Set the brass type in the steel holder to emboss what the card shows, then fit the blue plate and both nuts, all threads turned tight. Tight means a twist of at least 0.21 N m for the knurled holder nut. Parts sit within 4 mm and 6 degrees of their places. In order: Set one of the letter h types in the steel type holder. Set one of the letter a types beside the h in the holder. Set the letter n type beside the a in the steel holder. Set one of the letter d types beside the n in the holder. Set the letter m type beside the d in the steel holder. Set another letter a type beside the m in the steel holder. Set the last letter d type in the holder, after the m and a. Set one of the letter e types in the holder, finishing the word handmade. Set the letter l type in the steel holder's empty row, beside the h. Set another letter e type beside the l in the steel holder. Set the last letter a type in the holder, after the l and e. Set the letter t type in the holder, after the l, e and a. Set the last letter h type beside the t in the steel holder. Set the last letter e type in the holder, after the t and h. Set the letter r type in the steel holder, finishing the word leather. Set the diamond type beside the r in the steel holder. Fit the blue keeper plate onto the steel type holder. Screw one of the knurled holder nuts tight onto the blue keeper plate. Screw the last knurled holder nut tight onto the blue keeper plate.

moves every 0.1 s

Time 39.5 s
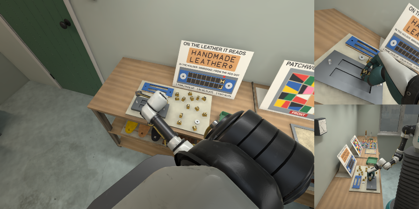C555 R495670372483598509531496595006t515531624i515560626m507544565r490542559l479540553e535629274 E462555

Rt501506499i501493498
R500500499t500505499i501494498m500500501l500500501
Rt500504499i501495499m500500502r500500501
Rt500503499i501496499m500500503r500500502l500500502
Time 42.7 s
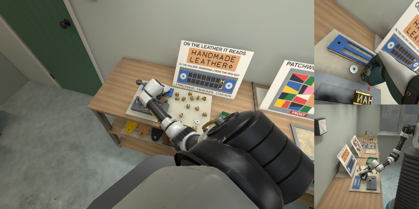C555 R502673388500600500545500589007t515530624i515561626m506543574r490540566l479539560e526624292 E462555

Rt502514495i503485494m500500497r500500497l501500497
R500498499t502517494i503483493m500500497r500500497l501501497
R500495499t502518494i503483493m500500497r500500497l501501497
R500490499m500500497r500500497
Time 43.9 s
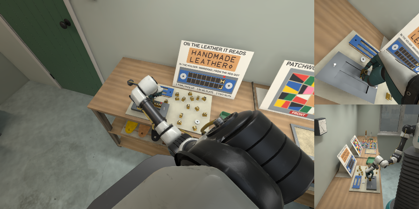C555 R490663374497599487529514595005t515531624i516559625m507544564r490541557l478541551e523626287 E462555

hold
Rm500501499r500502499
hold
hold
hold
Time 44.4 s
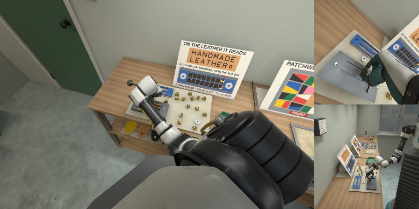C555 R490664373496599486529514595006t515531624i516559625m507546563r490543556l478541551e522626286 E462555

R499497498
hold
hold
hold
R500503499501500500500
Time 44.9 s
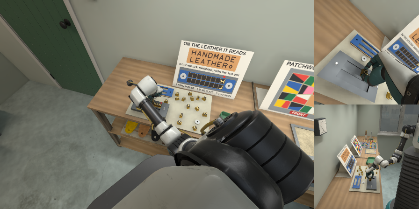C555 R490663373496599487529514595006t515531624i516559625m507546563r490543556l478541551e522626286 E462555

R500507499502500499500
R500509498
R500508498
R501506499
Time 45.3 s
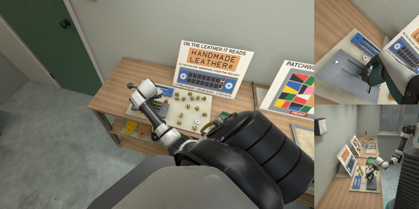C555 R490667373497599488529512595006t515531624i516559625m507546563r490543556l478541551e522626285 E462555

R501505499
R501502501
R501500502501501500500
R500499500505500499500
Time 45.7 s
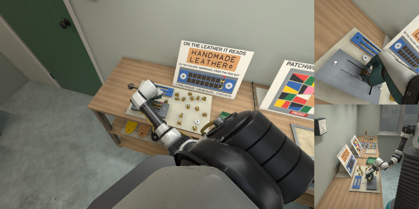C555 R491669374497599488530512595006t515531624i516559625m507546563r490543556l478541551e523626285 E462555

R499501497509500497500
R499502495510500497500
R499502496508500497500
R500502497
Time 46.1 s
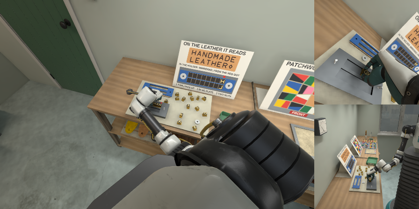C555 R491670373501600500530500595006t515531624i516559625m507546563r490543556l478541551e522628279 E462555

R500500498
hold
hold
Rt502514496i502488496
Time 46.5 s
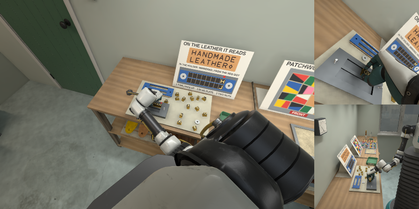C555 R491670373501600501530499595006t516532624i516559625m507546563r490543556l478541551e522628278 E462555

R500498499t500505499i500496499
R500497499t500499500i500501500
R500495499t500497500i500503500
R499489499t500497500
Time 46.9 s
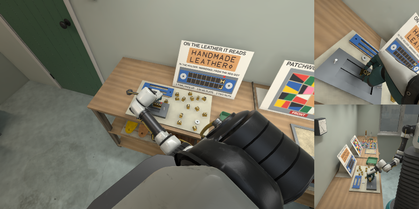C555 R491669373502600501530499595010t516529624i516562625m507546563r490543556l478541551e522628278 E462555

R501483499t500500499i500499500
R509481501500497498500t500498500i500504500m500500502r500499502l500499501
R521482504499494496500i499505500m500499503r500498504l500499503
R534488506498491494500t500497501i499505500m500498507r500497505l500499503
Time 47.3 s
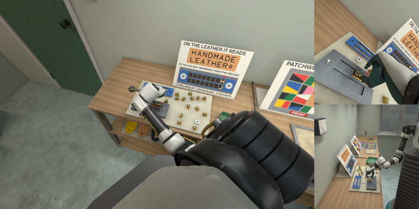C555 R497663374505600500524498597013t515527624i516566625m507545565r490541559l478540553e526628280 E462555

R542493508498489493500i499503500m500500506r500499506l501499505
R548496509498487492500m500500503
R550496509499486491500m500500502r500500504l500500503
R552497509499486491500m499500502l500500502
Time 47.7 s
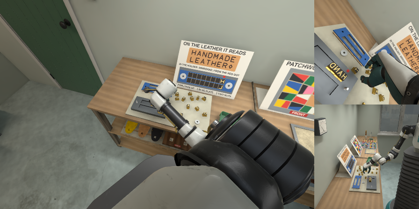C555 R517662378517599500506499600016t515525625i515568625m507544570r490540565l478540558e546625284 E462555

R551498509499486491500l500500502
R551499509500485491500m500500502r500500501
R551500509501485491500m500500502
R548501508501487491500m500500502
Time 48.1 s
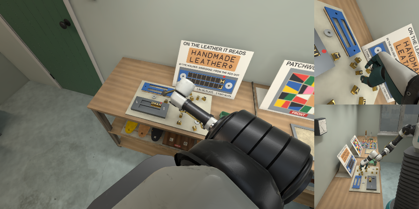C555 R536662382527596504487499599016t515525625i515568625m506544572r490540566l478540559e570614288 E462555

R544502507501488492500
R535504506501490494500m500500501
R526506505501493495500
R514504502501496497500
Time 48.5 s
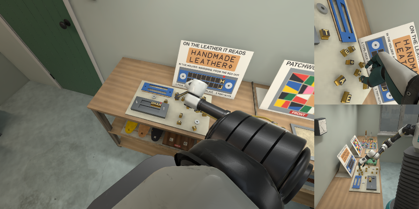C555 R552664385536593510473500596016t515525625i515568625m506544574r490540566l478540559e583603290 E462555

hold
hold
hold
R499499500
R500502501
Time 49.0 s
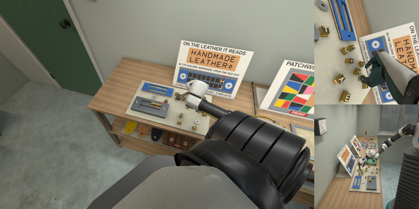C555 R553664385536593511472500596016t515525625i515568625m506544574r490540566l478540559e585602290 E462555

R500508502
R501513502
R500516501
R500515501t500506500i500496500
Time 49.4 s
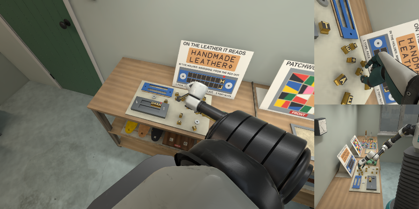C555 R553668386536593510472500596016t515525625i515568625m506544574r490540566l478540559e581606289 E462555

R499512500
R499507499t499505500i500495500
R499503499t499504500i500495500
Rt500501500i500499500
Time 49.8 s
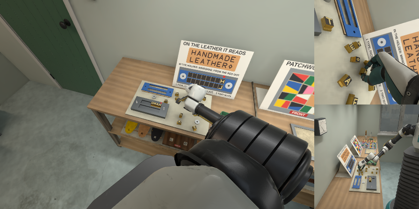C555 R554673386536593511472500596007t515531625i515563625m506544574r490540566l478540559e578609288 E462555

Rt501506498i501495498m500500499r500500499
Rt502514495i502488495m500500497r500500497l501500498
R499498500t502519493i503483494
R499495500m500500497r500500497l501500497
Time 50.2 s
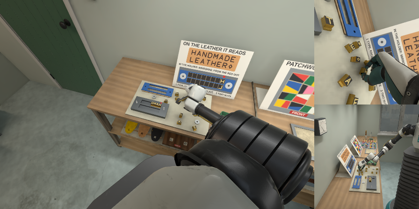C555 R554674386536593511472500596004t515534624i516561624m506544571r490540564l479540558e578609288 E462555

R499490500i502483494m500500497r500500497
R499485499m500500497r500500497l500500498
R499480500m500500497r500500497l500500498
R497477500500498500500
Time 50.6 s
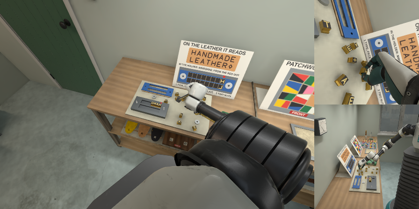C555 R553669386536593511472500596004t515534624i515561625m506544568r490540560l479540555e582605289 E462555

R494477499499494500500i503483494m500500497r500501497l500501498
R490481497499490500500
R486486496499486500500m500500497l500501498
R484491496499483499500r499501498l500501498
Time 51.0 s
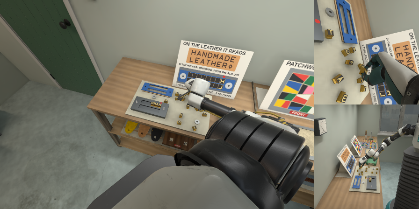C555 R550662385534593514460501592004t515534624i516561625m507544565r490541558l479541553e588597291 E462555

R482494496499482499500
R482497495499482500500
R482497496499481500500m500501499r500502499
R482497496499480499500
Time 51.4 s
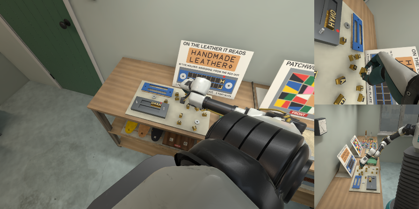C555 R543660384531593522437502578004t515534624i516561625m507545563r490542556l478542551e590594292 E462555

R482498496499481499500
R482498495499481500500
R481497496500481500500
R482497496500480499500
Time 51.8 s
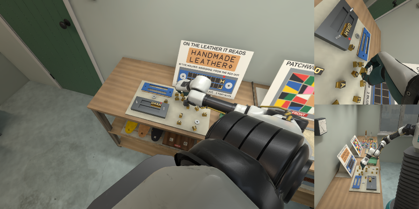C555 R536660382525593529419504558004t515534624i516561625m507545563r490543555l478542551e590593294 E462555

R482497496499481499500
R482497496499481500500
R482498496499481500500
R483499496499481499500
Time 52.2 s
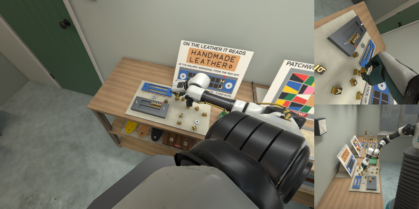C555 R529660381518593533407505537004t515534624i516561625m507545563r490543555l478542551e589592296 E462555

R482498496500481499500
R482498495500480499500
R482498495500480499500
R482498496500480499500
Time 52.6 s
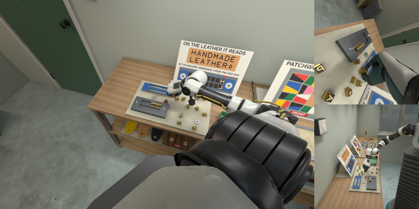C555 R521660379509592537400507507004t515534624i516561625m507545563r490543555l478542551e586594299 E462555

R482498497500481499500
R482499497500481499500
R482499496500481499500
R482499496500480499500
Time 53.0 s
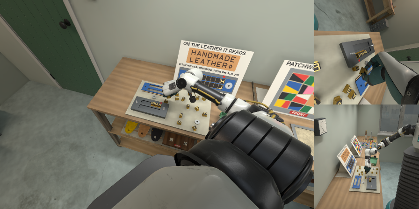C555 R514660378500592539402508480004t515534624i516561625m507545563r490543555l478542551e580599301 E462555

R483498496500481498500
R482499496500481499500
R482499496500481499500
R483499496500481499500
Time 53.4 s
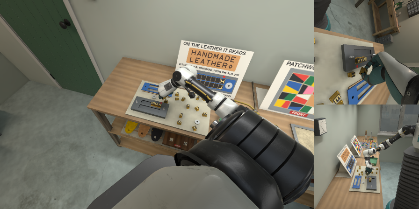C555 R507660377490592537412509454004t515534624i516561625m507545563r490543555l478542551e571605304 E462555

R483499497500481499500
R483499497501481499500
R482499496501481499500
R482499496501481499500
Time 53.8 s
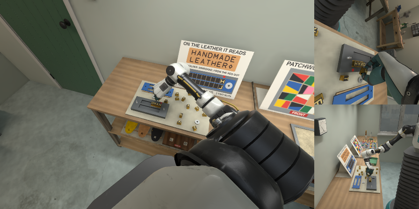C555 R500660376482592535427511432004t515534624i516561625m507545563r490543555l478542551e559609307 E462555

R482499496500481499500
R483499497501481499500
R483499497501481499500
R483500496501481499500
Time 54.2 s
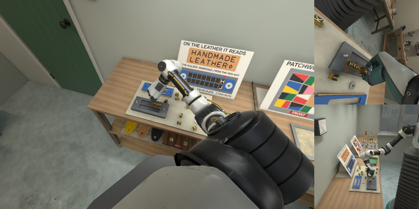C555 R492661374473592530449512415004t515534624i516561625m507545563r490543555l478542551e546611311 E462555

R484501496501483499500
R487504497501486499500
R490506498500489499500
R493505498500492499500
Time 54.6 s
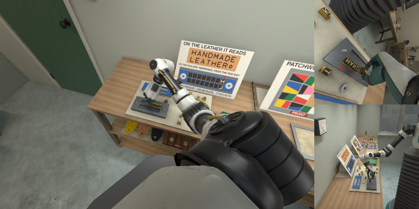C555 R487663373469592524468513406004t515534624i516561625m507545563r490543555l478542551e535612313 E462555

hold
hold
hold
hold
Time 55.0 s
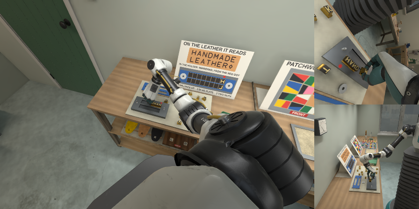C555 R486664373468592523471514405004t515534624i516561625m507545563r490543555l478542551e533612313 E462555

hold
R501503500499500500500
R502506501497500500500
R502508501
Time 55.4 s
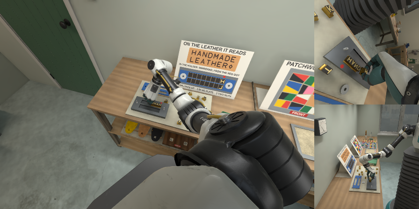C555 R487666374468593521471511405004t515534624i516561625m507545563r490543555l478542551e532611314 E462555

R501507500
R501506498
R501504498
R501502496
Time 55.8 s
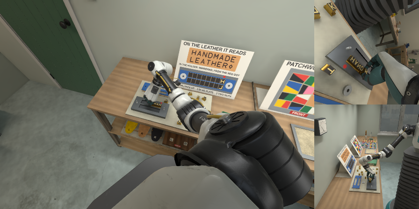C555 R487669374468593520471511405004t515534624i516561625m507545563r490543555l478542551e531611314 E462555

R499500496499500500500t501516494i503482493
R500500498496500502500
R501501501492500503500
R502502502491500503500
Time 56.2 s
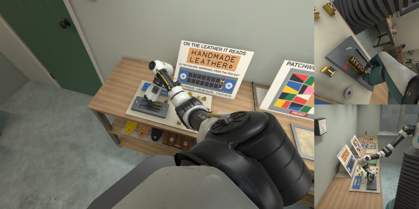C555 R487670373466593513471503404004t515534624i516561625m507545563r490543555l478542551e529609316 E462555

R501501502492499502500
R501500500
R501500499498500500500
hold
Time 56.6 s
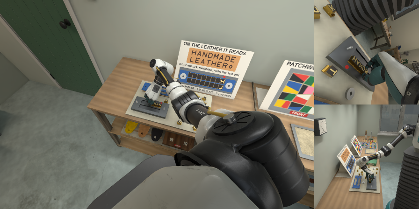C555 R487670374464593508472497404004t514534623i516561625m507545563r490543555l478542551e526604321 E462555

hold
hold
R500499498t501508498i501491497
R500498498t500499500i500499500
R500497498t500498500i500502500
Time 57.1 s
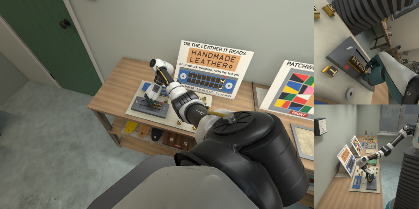C555 R487670374464593507471497404006t514533624i515563625m507545563r490543555l478542551e525604321 E462555

R500495499t500498500
R500489499
R501483499
R505481500501504500500t500498500i500502500
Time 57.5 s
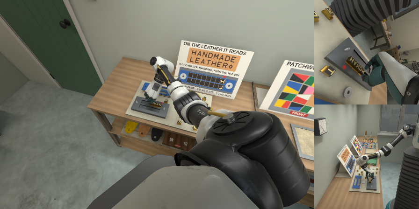C555 R488666374464593508471497404008t514532624i515564625m507545563r490543555l478542551e527605320 E462555

R509483501501508500500t501495500m500501503r500499502l500499501
R514488503500513500500t501495501i500503501m500499507r500498506l501498505
R517493505500516501500m500497506r500498504l500499504
R520495507500519501500m500499503r500497504l500499503
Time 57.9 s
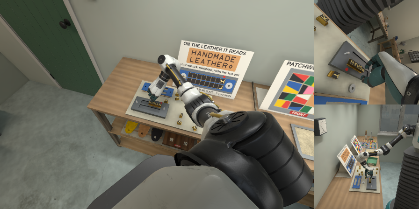C555 R494662376467593515453497412014t515526624i515567626m507543569r490541560l478540555e538607318 E462555

R521496507501520500500t500499500m500500502r500498504l500500502
R521496507501520500500i499500500m500500502
R521497507501519500500l501500502
R521497507500520500500m500500502r500500502
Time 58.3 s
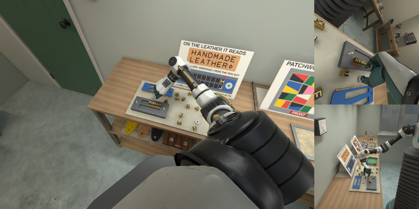C555 R502662380472593524433498426015t515526624i515568626m507543571r490539564l478540557e553606314 E462555

R520498507500520500500m500500502r500501502l500500502
R521498508501520500500m499500502
R521498508501520500500m499500502l500500501
R521499507501520500500
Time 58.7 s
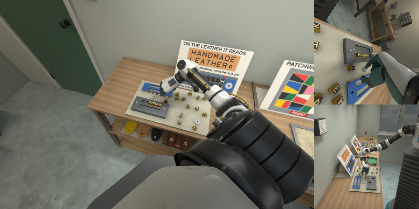C555 R511661384481593531413499451015t515526624i515568626m506543573r490540566l478540559e566603311 E462555

R521499508501520500500
R520499508501520500500
R520500508501520500500
R520501508501520500500
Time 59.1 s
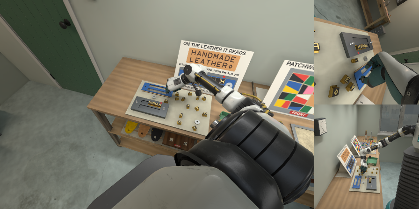C555 R520662388491593536402499478015t515526624i515568626m506543573r490540566l478540559e576598308 E462555

R520500508500519500500
R519500508500518499500
R517501507501517499500
R513503506501514500500
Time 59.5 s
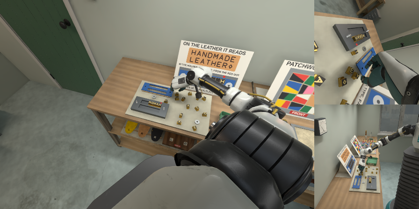C555 R528663392501593537400500503015t515526624i515568626m506543573r490540566l478540559e581595305 E462555

R510505504500510500500
R505504502500506499500
hold
hold
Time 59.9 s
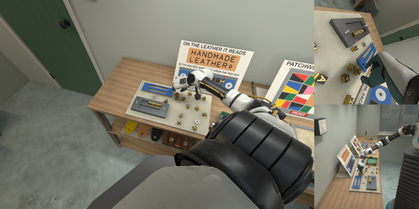C555 R531665393504593537401500510015t515526624i515568626m506543573r490540566l478540559e582595304 E462555

hold
R498504500
R498511502
R498515502
R498516501500499500500t500505500i500494500
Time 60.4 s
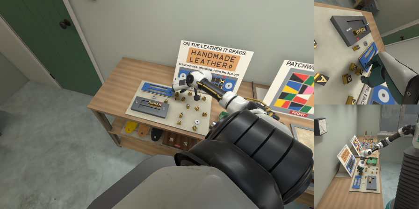C555 R530669394504593537401500510015t515526624i515568626m506543573r490540566l478540559e578599304 E462555

R498513500
R498509500t500505500i501493500
R500504499t500504500
R500501499t501501500i501496499
